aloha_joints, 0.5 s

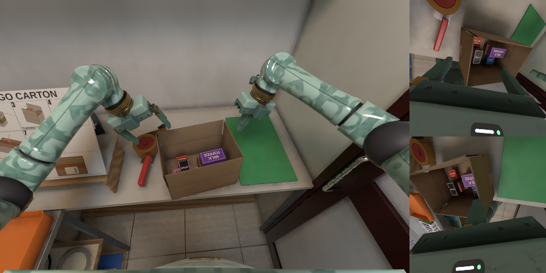R joints 66 26 -64 73 117 -106 -122, 517 -120 241, -12 35 -93, 25 -90 -37, 0. L joints 44 32 -34 99 105 -120 -83, 478 169 258, 9 -37 -93, 24 -89 38, 110. Torso joints 475. Base. Head 0 50. Camera 105 0 688, 64 0 -77, 0 -100 0
[0.760, 0.559, -0.598, 1.731, 1.834, -2.088, -1.447, 1.00, 1.160, 0.459, -1.121, 1.267, 2.048, -1.843, -2.136, 0.00, 0.475, 0.000, 0.000, 0.000, -0.001, 0.879]

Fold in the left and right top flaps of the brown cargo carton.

[0.802, 0.445, -0.626, 1.636, 1.750, -2.078, -1.453, 1.00, 1.153, 0.430, -1.101, 1.150, 2.016, -1.827, -2.228, 0.00, 0.475, 0.000, 0.000, 0.000, -0.002, 0.879]
